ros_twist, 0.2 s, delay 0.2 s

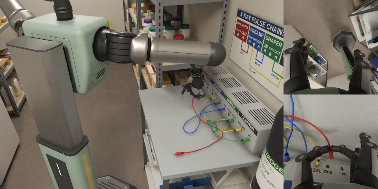R 533 -404 71, 10 0 -100, 44 90 4, 1, tips 0 -12 129, 23 81 144, 0 6 130, -23 78 145. L 373 357 327, 0 0 -100, 0 -100 0, 126, tips 0 76 145, 23 -74 147, 0 -74 147, -23 -74 147. Camera -592 -688 819, 73 42 -54, 47 -88 -4

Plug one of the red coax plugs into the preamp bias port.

right_twist: {linear: {x: 0.114, y: -0.047, z: -0.073}, angular: {x: 0.00, y: -0.02, z: -0.69}}
right_gripper: {position: 0.000}
right_thumb: {thumb_x: 0.000, thumb_y: 0.000, thumb_z: 0.000}
right_index: {index_x: 0.000, index_y: 0.000, index_z: 0.000}
right_middle: {middle_x: 0.000, middle_y: 0.000, middle_z: 0.000}
right_ring: {ring_x: 0.000, ring_y: 0.000, ring_z: 0.000}
left_twist: {linear: {x: 0.001, y: 0.002, z: -0.001}, angular: {x: 0.00, y: 0.00, z: 0.00}}
left_gripper: {position: 0.126}
left_thumb: {thumb_x: 0.000, thumb_y: 0.000, thumb_z: 0.000}
left_index: {index_x: 0.000, index_y: 0.000, index_z: 0.000}
left_middle: {middle_x: 0.000, middle_y: 0.000, middle_z: 0.000}
left_ring: {ring_x: 0.000, ring_y: 0.000, ring_z: 0.000}
